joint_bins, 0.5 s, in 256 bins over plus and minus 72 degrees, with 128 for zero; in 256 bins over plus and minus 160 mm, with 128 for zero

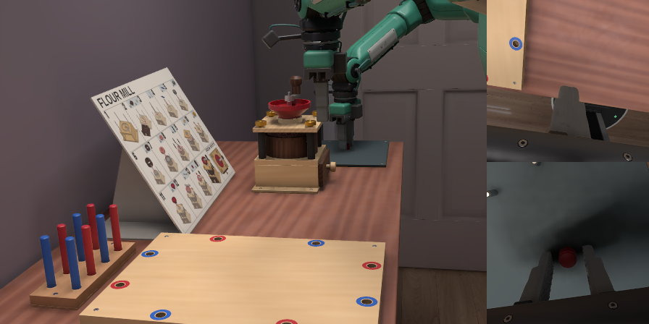R joints 91 66 -118 117 -103 66 -106, 467 -348 824, -1 0 -100, -35 -94 0, 34. L joints 116 57 -114 126 -80 80 -115, 458 248 1027, 0 0 -100, -1 -100 0, 0. Torso joints 638. Base. Camera 317 1379 1253, 24 -93 -26, -97 -24 -6

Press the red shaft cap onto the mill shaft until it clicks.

128 128 128 128 127 128 129 1 128 128 128 128 128 128 128 0 128 128 128 128
